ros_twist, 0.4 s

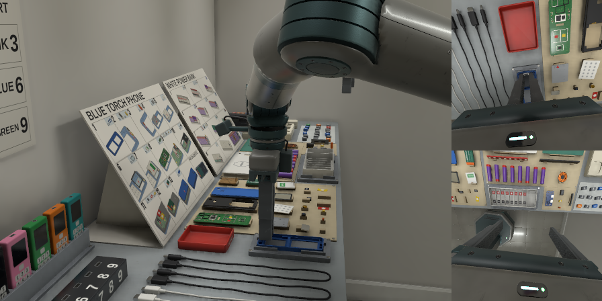R 451 -435 233, 0 0 -100, 0 -100 0, 128. L 548 179 32, 0 0 -100, 11 -99 0, 14. Base. Camera 358 997 412, 30 -92 -26, -95 -31 -1

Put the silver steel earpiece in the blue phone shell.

right_twist: {linear: {x: 0.000, y: 0.000, z: 0.000}, angular: {x: 0.00, y: 0.00, z: 0.00}}
right_gripper: {position: 0.128}
left_twist: {linear: {x: 0.001, y: -0.003, z: -0.005}, angular: {x: 0.00, y: 0.00, z: 0.00}}
left_gripper: {position: 0.012}
cmd_vel: {linear: {x: 0.000, y: 0.000}, angular: {z: 0.000}}
